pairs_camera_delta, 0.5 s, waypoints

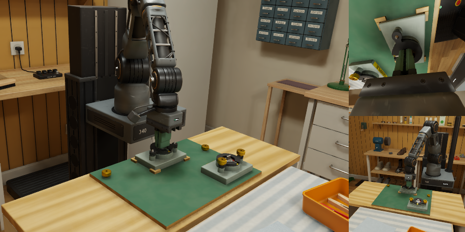R -35 78 1015, -7 94 33, -71 -28 64, 3. Base. Camera 482, 6 -94 -33

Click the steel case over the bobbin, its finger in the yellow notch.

position x=+0 y=+4 z=+1 grip=+11 | base forward=+0 left=+0 turn_left=+0.0
